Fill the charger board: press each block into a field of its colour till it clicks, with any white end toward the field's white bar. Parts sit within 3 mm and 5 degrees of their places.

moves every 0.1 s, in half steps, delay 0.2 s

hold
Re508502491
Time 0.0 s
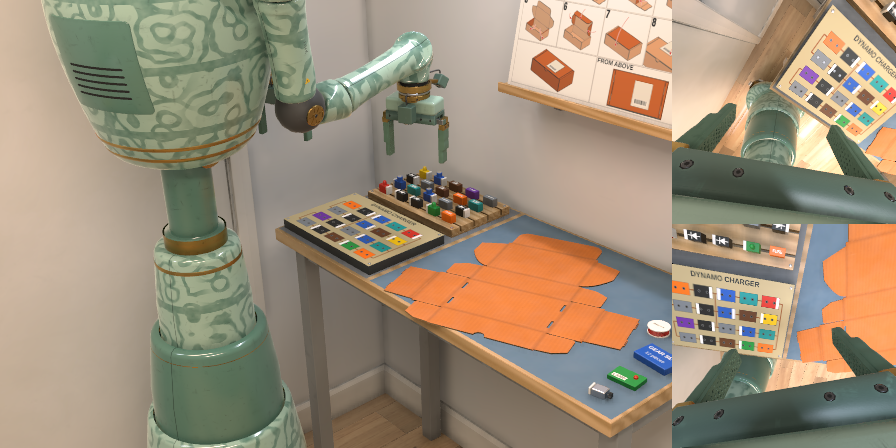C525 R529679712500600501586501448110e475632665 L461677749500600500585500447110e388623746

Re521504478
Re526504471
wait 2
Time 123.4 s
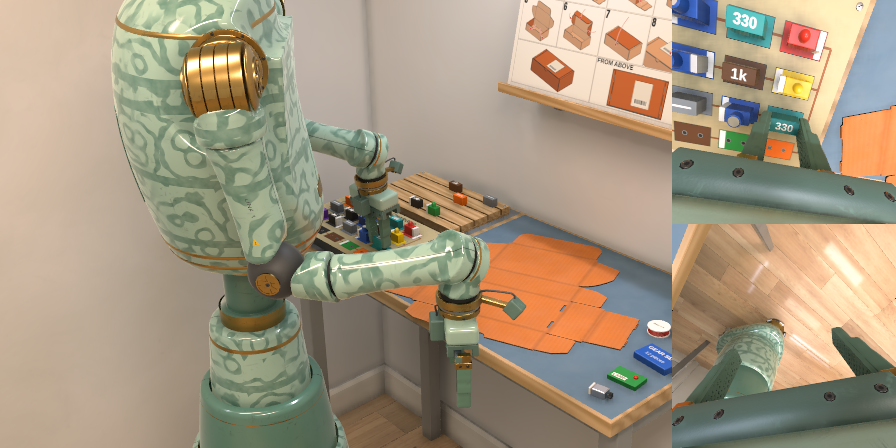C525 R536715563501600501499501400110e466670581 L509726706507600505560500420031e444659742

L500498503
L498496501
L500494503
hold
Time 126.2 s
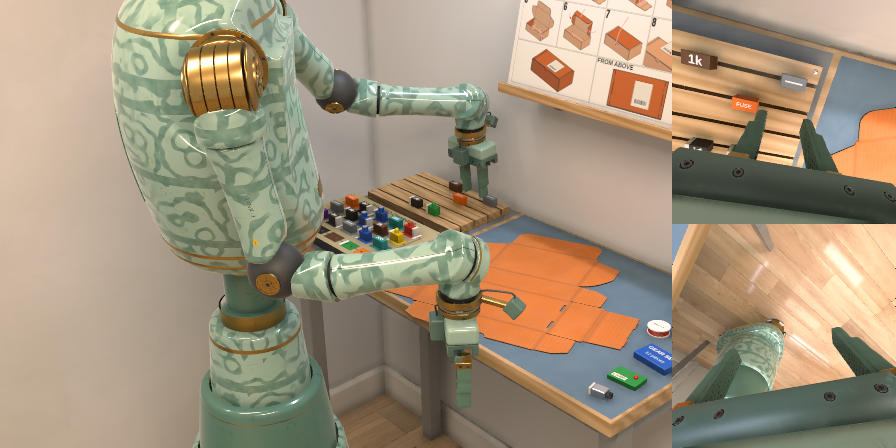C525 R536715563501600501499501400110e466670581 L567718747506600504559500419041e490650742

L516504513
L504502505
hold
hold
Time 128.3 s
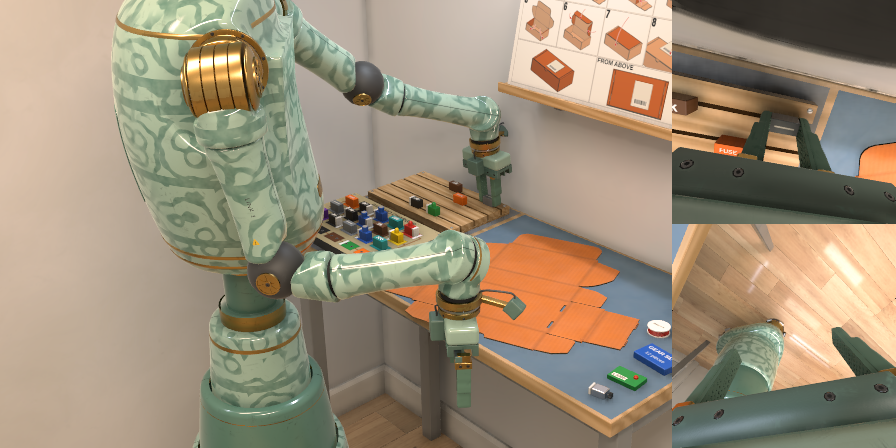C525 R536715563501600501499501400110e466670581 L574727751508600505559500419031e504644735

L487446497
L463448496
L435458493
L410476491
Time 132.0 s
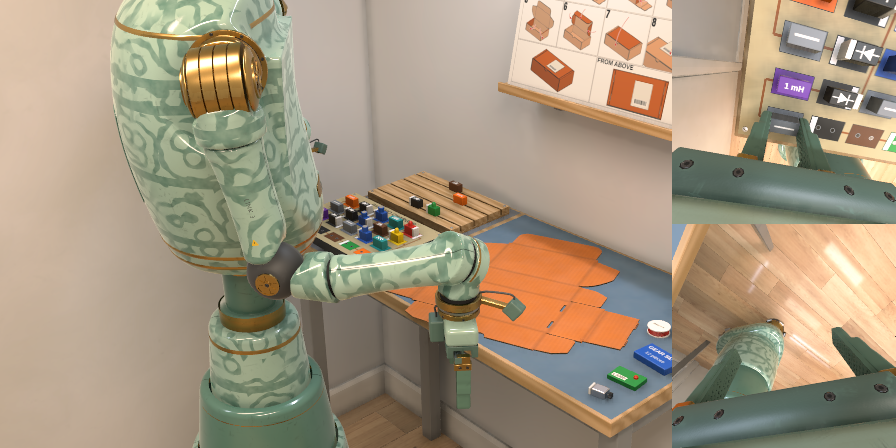C525 R536715563501600501499501400110e466670581 L467726744507600506560500420031e405629749

hold
hold
L498494501498500501510
hold
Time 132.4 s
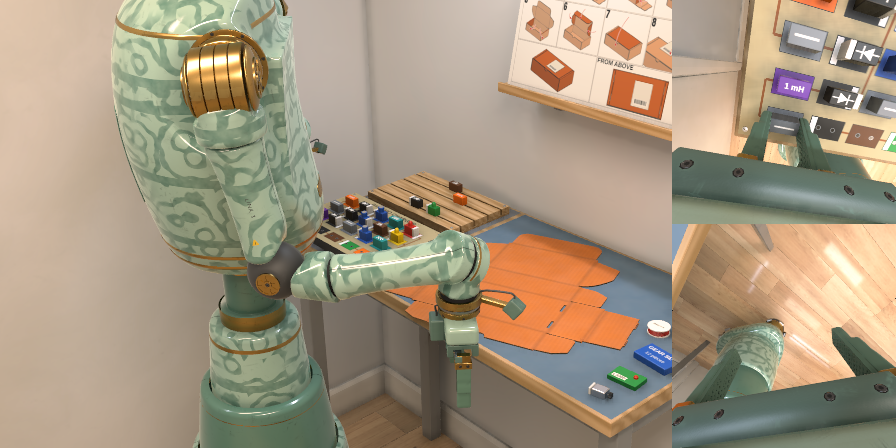C525 R536715563501600501499501400110e466670581 L467726744507600506560500420031e405629749

hold
hold
L502498499
L504486499
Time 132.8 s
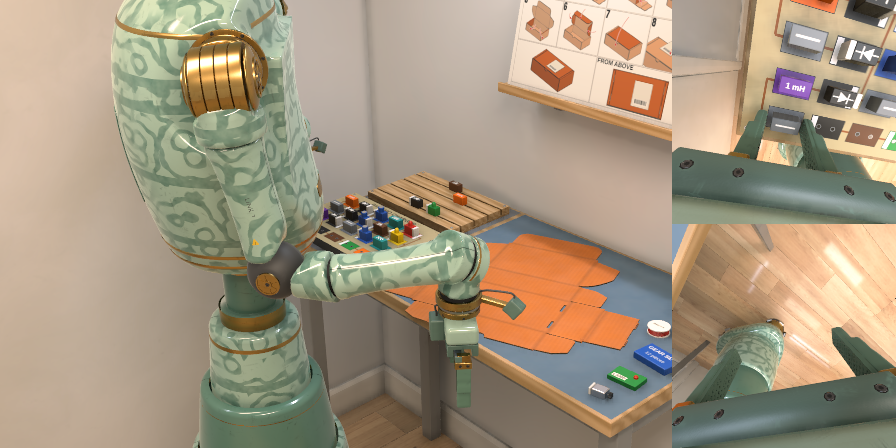C525 R536715563501600501499501400110e466670581 L467725744507600505560500420041e405629749

L511472501
L532464505
L556466511
L579478515
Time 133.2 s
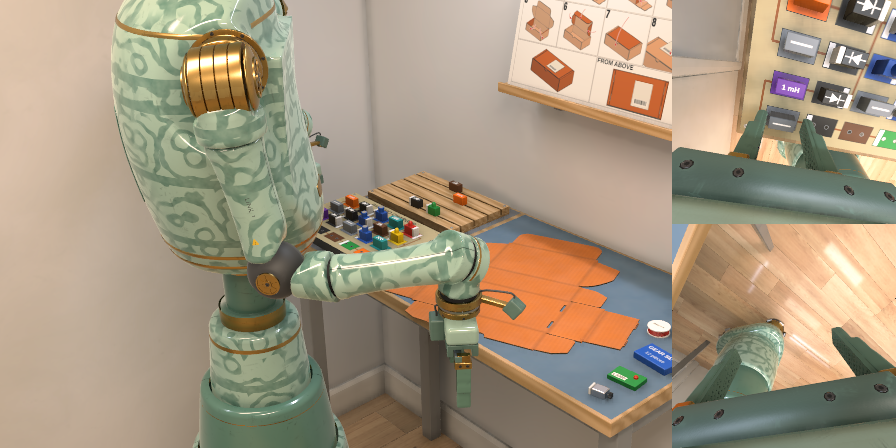C525 R535715563501600501499501400110e466670581 L469722744507600505560500420041e405627750

L595492518
L599498520
L599498520
L599498520
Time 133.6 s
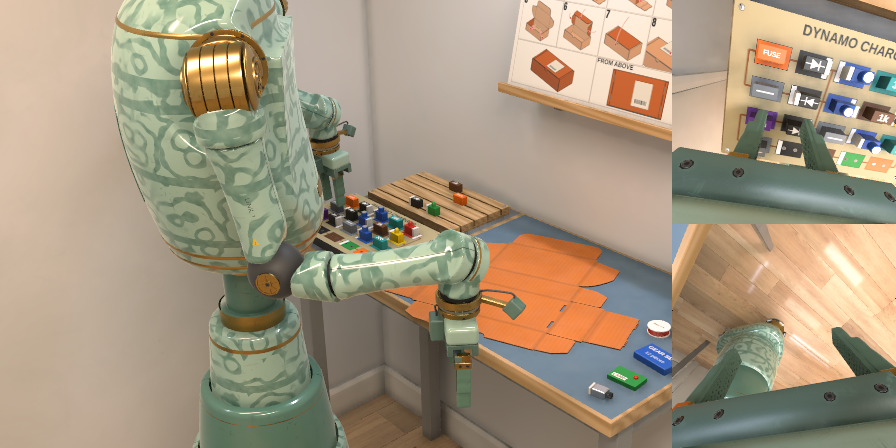C525 R536715563501600501499501400110e466670581 L486718748507600505560500420041e417631757

L599496520
L599496520
L596498520502500499500e579534493
L595502518
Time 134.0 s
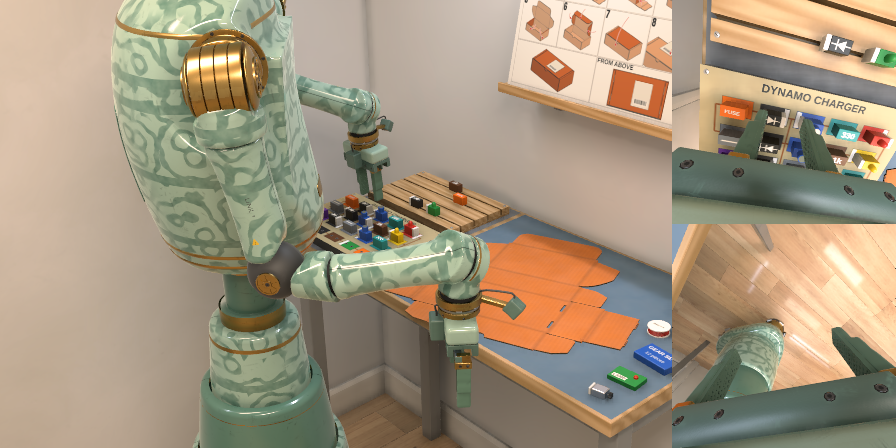C525 R536715563501600501499501400110e466670581 L508718752507600505560500420041e435638762

L589504518
L568506514
L543506509
L520504502
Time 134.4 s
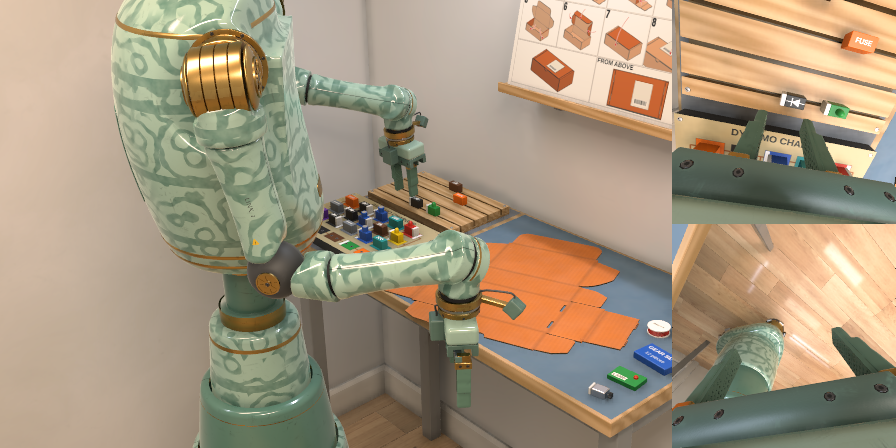C525 R536715563501600501499501400110e466670581 L528719756507600505559500420041e453645760

L506500501
hold
hold
L497508503
L495518504
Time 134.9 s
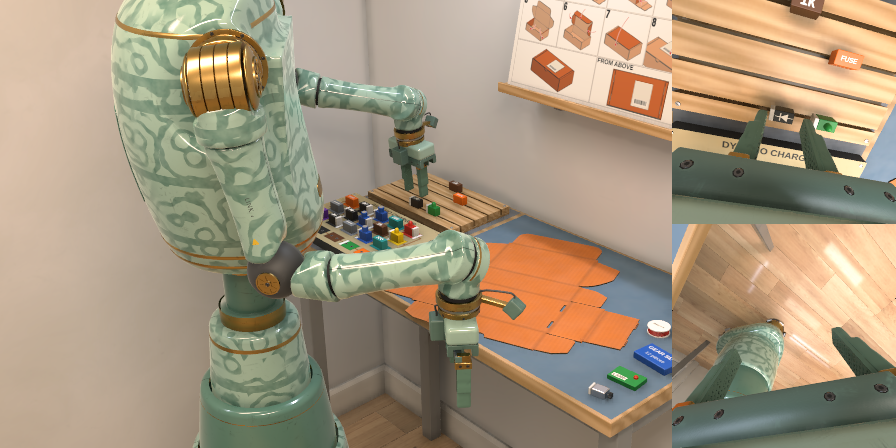C525 R536715563501600501499501400110e466670581 L532720756507600505559500419041e458647758

L497526503
L498528501
L500522500
L500514500
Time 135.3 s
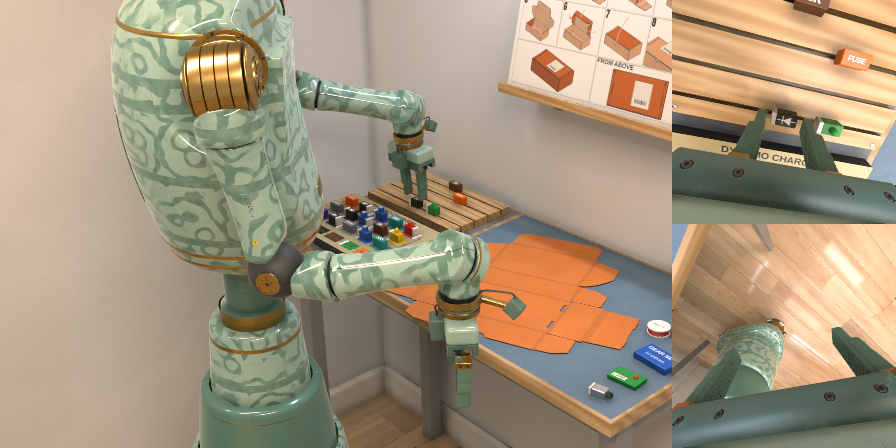C525 R536715563501600501499501400110e466670581 L531723757507600505559500419041e458648757

L500506500
L500502500
hold
L500500500500500500460
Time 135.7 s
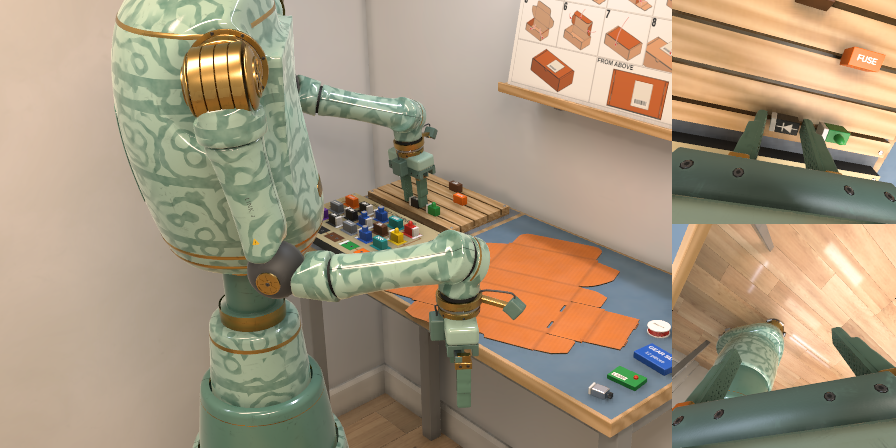C525 R536715563501600501499501400110e466670581 L531727757507600505559500419041e459649755

hold
hold
hold
L499492498
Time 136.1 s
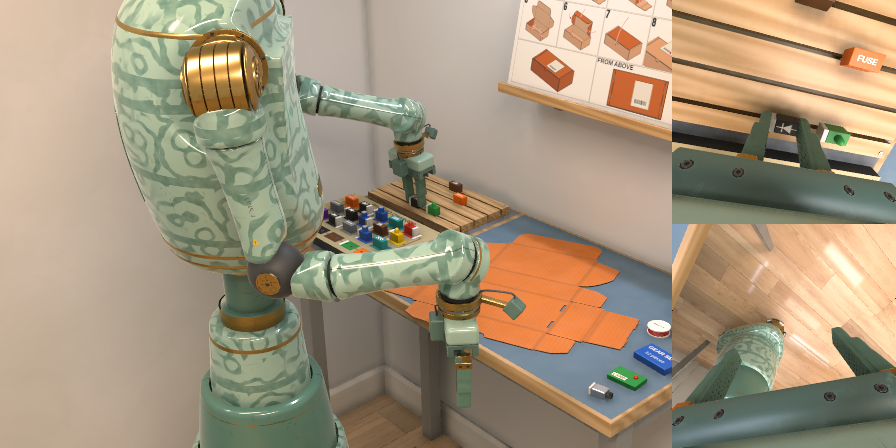C525 R536715563501600501499501400110e466670581 L531727757507600505559500419031e459649755

L499480498
L497464500
L493450498
L480450491
L458468480
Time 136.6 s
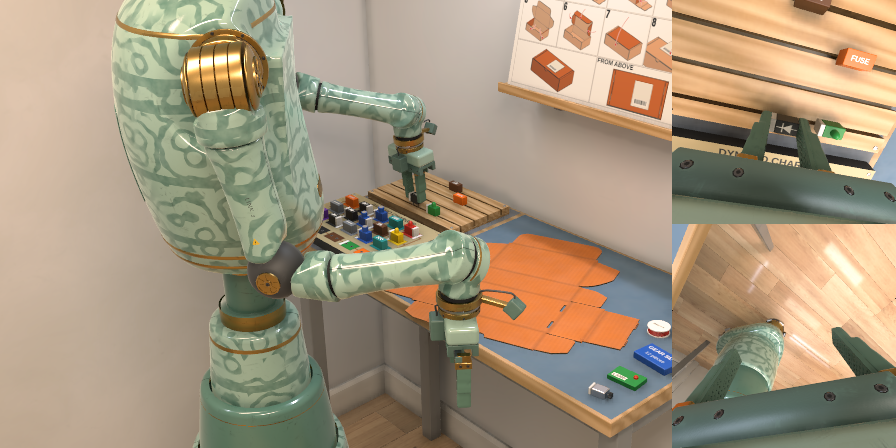C525 R536715563501600501499501400110e466670581 L531723757507600505559500419031e458647757

L435484471e443482513
L416494463e428482507
L406500458e424480502
L403502457e423478498
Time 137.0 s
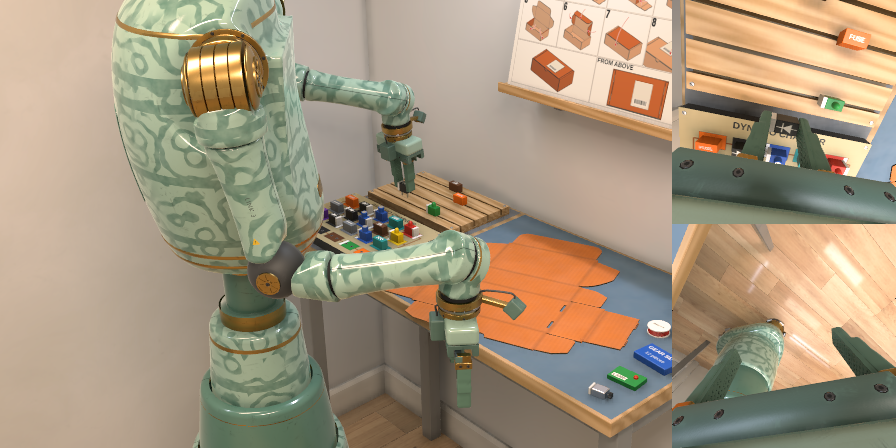C525 R536715563501600501499501400110e466670581 L523715753508600506560500420031e449642761

L405502459498500501500
L405502459
L405502459
L405502459
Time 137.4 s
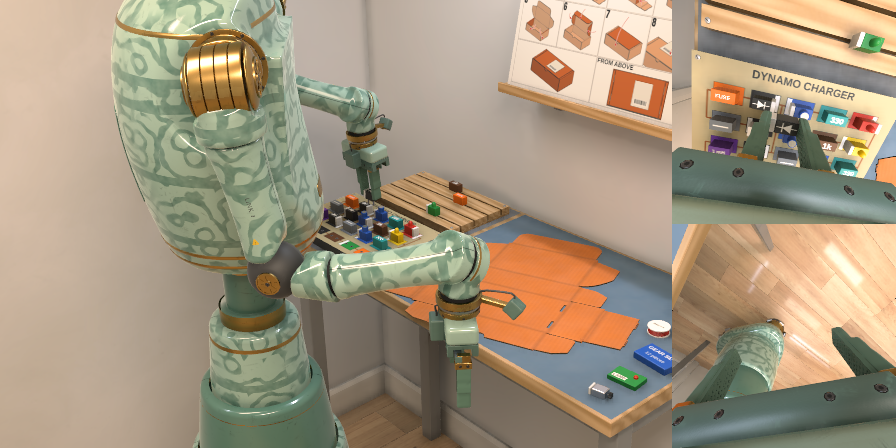C525 R536715563501600501499501400110e466670581 L503715745508600505560500420031e433638761

L414508461
L427518467
L445526477
L470528488
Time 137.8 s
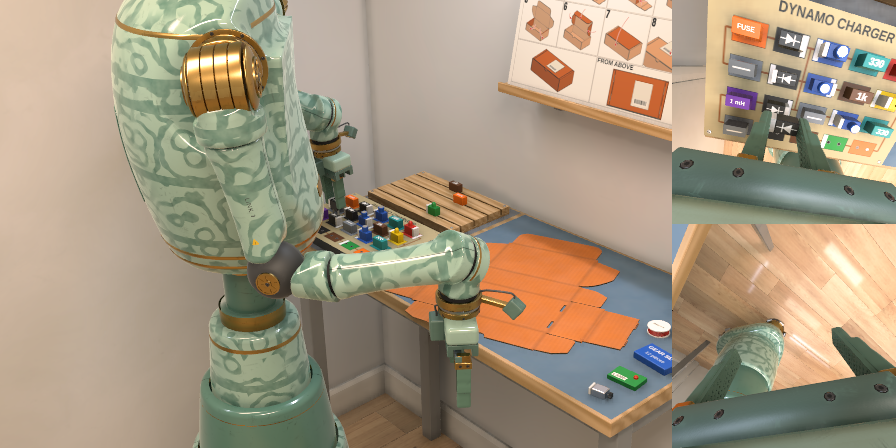C525 R535715563501600501499501400110e466670581 L481716735507600505560500420031e414632755

L489522496
hold
hold
hold
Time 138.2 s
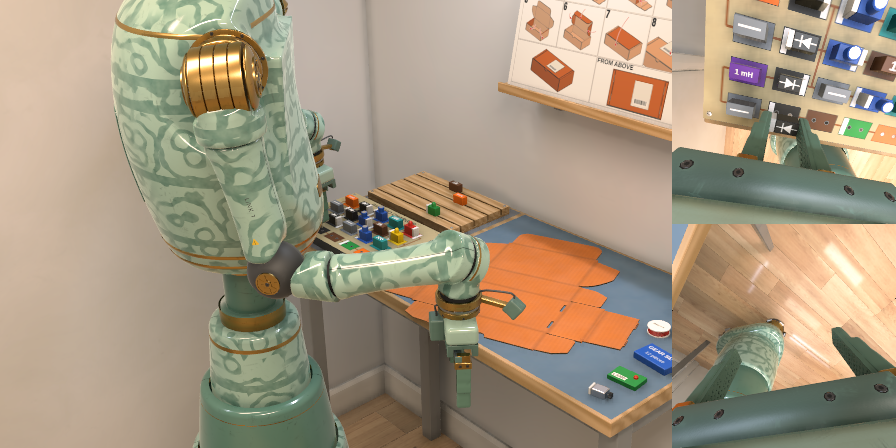C525 R536715563501600501499501400110e466670581 L475721733507600505560500420031e411633752

L500502500
L501504502
L501510502
L500516500
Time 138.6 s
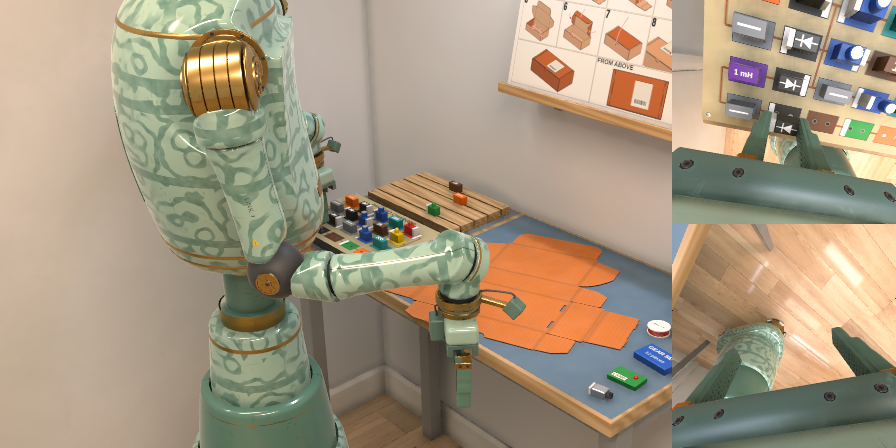C525 R536715563501600501499501400110e466670581 L475722733507600505560500420031e411633752

L500520500
L498522501
L498524501
L498524501
